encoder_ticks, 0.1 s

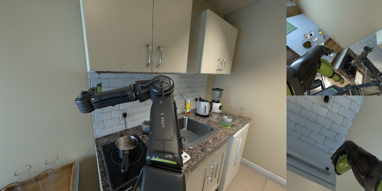R joints 0 132 1 110 31 -78 -63, 432 -587 1423, 25 -69 68, 49 -52 -70, 0, tips 21 44 80, 18 48 125, 6 44 74, -10 40 66, -22 38 60. L joints 139 35 -66 75 -52 92 -83, 324 58 1534, -25 -83 -49, -92 5 38, 96, tips 15 12 123, 21 -106 124, 4 -106 125, -13 -107 122, -28 -104 102. Torso joints 448. Camera 45 -92 1472, 23 -95 -20, -97 -24 0
2043,3554,2064,3297,2398,1159,1327,0,21,44,80,18,48,125,6,44,74,-10,40,66,-22,38,60,3634,2451,1295,2904,1452,3096,1098,96,15,12,123,21,-106,124,4,-106,125,-13,-107,122,-28,-104,102,448

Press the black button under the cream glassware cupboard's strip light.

2037,3555,2038,3282,2355,1186,1312,0,21,45,80,17,48,125,6,44,74,-10,40,67,-22,38,59,3634,2452,1295,2904,1453,3096,1098,96,15,12,123,21,-106,124,4,-106,125,-13,-107,122,-28,-104,102,448
